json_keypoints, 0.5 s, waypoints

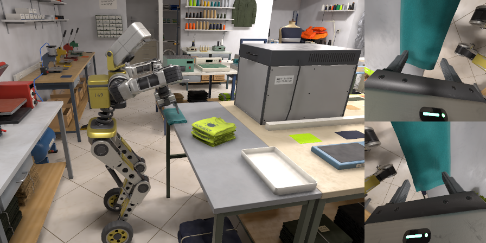R 347 -77 906, 31 -1 -95, 95 -2 31, 82. L 351 67 906, 31 -1 -95, -95 2 -31, 82. Base. Camera 53 -1519 1457, 23 90 -38, 97 -24 2
{"right": {"points": [310.4, -76.3, 1020.5, 298.9, -76.0, 890.7, 395.6, -78.3, 922.0]}, "left": {"points": [314.3, 67.7, 1020.2, 302.7, 68.0, 890.3, 400.0, 65.7, 921.9]}, "base": [0.0, 0.0, 0.000]}

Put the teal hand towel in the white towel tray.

{"right": {"points": [270.6, -74.8, 973.2, 296.0, -76.2, 844.4, 383.3, -78.0, 905.8]}, "left": {"points": [274.2, 69.4, 973.3, 299.7, 69.1, 844.3, 387.4, 67.0, 906.3]}, "base": [0.1, 0.0, 0.000]}
